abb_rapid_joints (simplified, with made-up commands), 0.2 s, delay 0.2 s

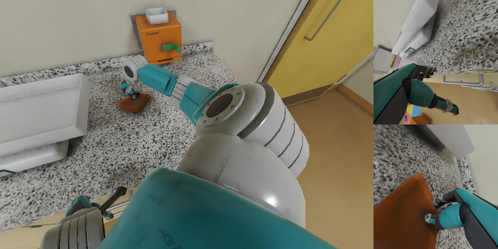R joints 43 41 -20 58 50 -59 -11, 433 -318 22, -5 0 -100, 100 4 -5, 10, tips 9 18 82, 14 38 84, 3 37 83, -9 34 81, -19 38 72. L joints 10 11 -49 133 -16 -104 44, 255 19 41, 0 0 -100, -100 0 0, 63, tips 10 8 81, 14 -69 82, 3 -70 83, -8 -70 80, -19 -69 68. Torso joints 439. Camera 61 -65 417, 24 -49 -84, -90 -44 0
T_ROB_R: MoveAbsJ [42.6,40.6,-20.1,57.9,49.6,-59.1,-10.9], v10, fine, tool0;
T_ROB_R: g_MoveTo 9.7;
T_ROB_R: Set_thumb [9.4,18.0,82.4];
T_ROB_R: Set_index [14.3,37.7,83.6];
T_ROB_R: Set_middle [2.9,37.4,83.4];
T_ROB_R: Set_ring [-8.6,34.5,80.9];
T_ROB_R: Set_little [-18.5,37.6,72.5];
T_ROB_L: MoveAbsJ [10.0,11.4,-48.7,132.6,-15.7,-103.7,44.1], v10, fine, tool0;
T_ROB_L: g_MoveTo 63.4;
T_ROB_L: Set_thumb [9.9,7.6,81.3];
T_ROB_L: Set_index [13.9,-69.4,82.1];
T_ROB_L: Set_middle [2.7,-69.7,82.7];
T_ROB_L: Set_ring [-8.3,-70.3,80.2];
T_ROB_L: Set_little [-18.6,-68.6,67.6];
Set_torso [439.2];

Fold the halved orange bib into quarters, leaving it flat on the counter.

T_ROB_R: MoveAbsJ [42.1,41.3,-19.8,59.6,49.8,-60.0,-10.2], v40, fine, tool0;
T_ROB_R: g_MoveTo 0.0;
T_ROB_R: Set_thumb [9.4,21.8,81.8];
T_ROB_R: Set_index [13.8,28.8,81.6];
T_ROB_R: Set_middle [2.9,30.2,82.3];
T_ROB_R: Set_ring [-8.6,28.5,79.9];
T_ROB_R: Set_little [-17.6,29.8,72.5];
